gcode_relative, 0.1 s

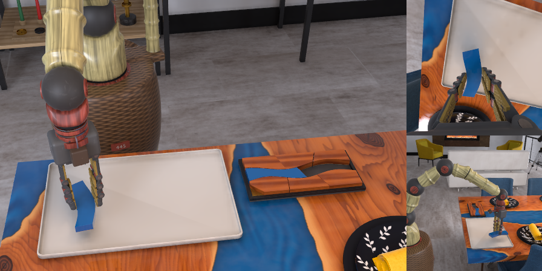R 651 -176 868, 0 0 -100, -6 100 0, 40. Base. Camera 1505 -246 1678, -73 30 -62, 37 93 1

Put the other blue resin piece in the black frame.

G91 G1 X2.1 Y24.1 Z-0.1 A0.0 B0.0 C3.4 S27.3
